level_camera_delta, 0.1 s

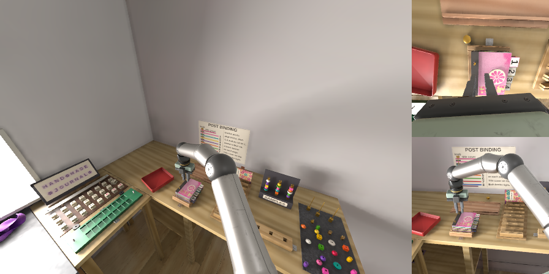R -125 631 651, 0 100 1, 93 0 -37, 18. Base. Camera 736, 0 46 89, 100 0 0

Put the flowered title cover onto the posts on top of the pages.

R530481508500485499500 B500500500
